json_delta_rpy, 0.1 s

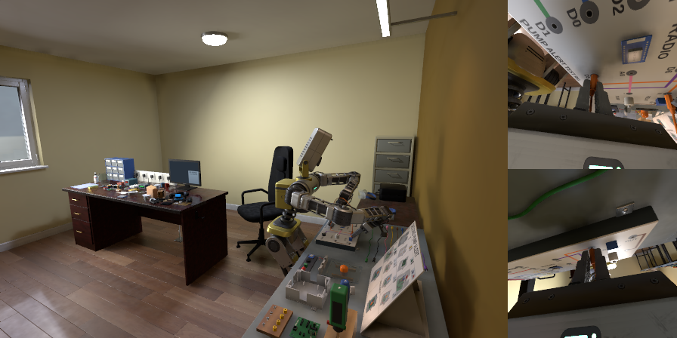R 362 -86 53, -68 7 -73, -11 -99 1, 11. L 216 6 54, -30 -52 -80, 86 -52 2, 10. Base. Camera 503 -1554 671, -46 87 -17, 89 46 -2

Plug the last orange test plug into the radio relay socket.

{"right": {"position": {"x": 0.1, "y": -0.1, "z": -1.6}, "grip": 0.00}, "left": {"grip": 0.00}}
